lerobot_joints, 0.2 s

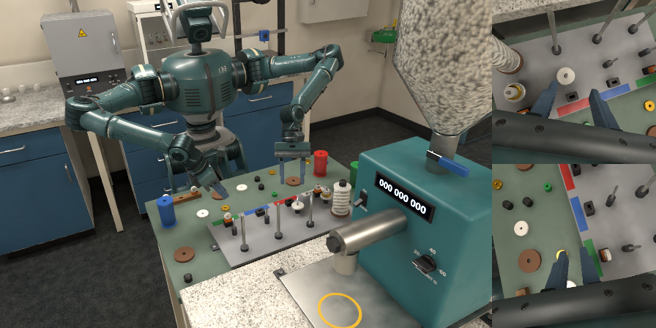R joints 100 43 -114 104 -68 46 -37, 461 -92 94, 4 50 -86, 100 -8 0, 20. L joints 108 39 -121 108 -106 44 48, 527 119 110, 44 -24 -86, -49 -87 0, 51. Torso joints 409. Base. Camera 1327 -368 709, -80 33 -50, 41 91 -5
{"right_j1.pos": 100.2, "right_j2.pos": 43.3, "right_j3.pos": -114.4, "right_j4.pos": 103.7, "right_j5.pos": -68.0, "right_j6.pos": 45.6, "right_j7.pos": -37.0, "right_grip.pos": 18, "left_j1.pos": 108.0, "left_j2.pos": 38.8, "left_j3.pos": -121.2, "left_j4.pos": 107.7, "left_j5.pos": -105.8, "left_j6.pos": 44.3, "left_j7.pos": 47.6, "left_grip.pos": 46, "t1.pos": 409.3, "forward.pos": 0.0, "left.pos": 0.0, "turn_left.pos": 0.0}

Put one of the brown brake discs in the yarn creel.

{"right_j1.pos": 104.1, "right_j2.pos": 44.7, "right_j3.pos": -121.3, "right_j4.pos": 117.5, "right_j5.pos": -82.0, "right_j6.pos": 37.2, "right_j7.pos": -16.2, "right_grip.pos": 18, "left_j1.pos": 114.1, "left_j2.pos": 42.9, "left_j3.pos": -121.1, "left_j4.pos": 117.8, "left_j5.pos": -105.3, "left_j6.pos": 48.4, "left_j7.pos": 51.9, "left_grip.pos": 46, "t1.pos": 410.3, "forward.pos": -0.1, "left.pos": 0.0, "turn_left.pos": 0.0}
